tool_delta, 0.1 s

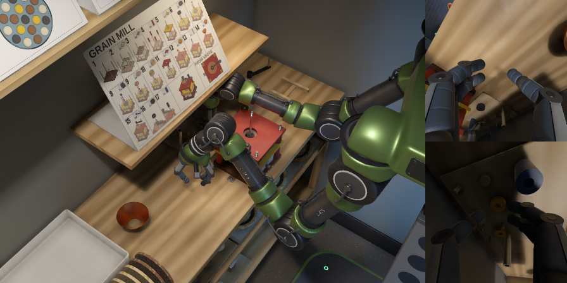R -28 1379 1299, -25 97 -2, 67 16 -72, 32, tips 0 -25 146, 12 24 147, -12 24 147. L -36 1286 960, 0 100 0, -100 0 -3, 33, tips 0 26 146, 12 -25 147, -12 -24 147. Base. Camera 1427, 1 76 65, 100 -1 0

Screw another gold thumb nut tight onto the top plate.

R502499501497502499501t500500500i500500500m500501500 L500500500500500500499t500500499i500500500m500500500 B500500500
